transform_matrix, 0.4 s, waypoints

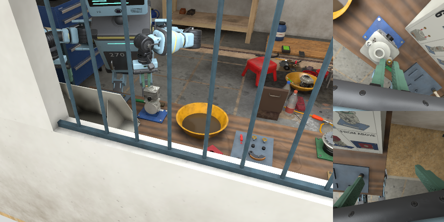R 495 -284 167, -1 -1 -100, 0 -100 1, 110. L 569 163 177, 0 0 -100, 17 -99 0, 15. Base. Camera 1686 266 846, -80 0 -60, 0 100 -1
right matrix: 1.000 0.000 -0.014 0.495 0.000 -1.000 -0.005 -0.284 -0.014 0.005 -1.000 0.167; gripper: 0.110
left matrix: 0.986 0.165 0.002 0.569 0.165 -0.986 -0.003 0.163 0.002 0.003 -1.000 0.177; gripper: 0.015
base: 0.000 0.000 0.000

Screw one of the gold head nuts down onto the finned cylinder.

right matrix: 1.000 0.000 0.002 0.495 0.000 -1.000 0.000 -0.284 0.002 0.000 -1.000 0.167
left matrix: 0.594 0.805 0.003 0.573 0.805 -0.594 -0.002 0.159 0.000 0.003 -1.000 0.177
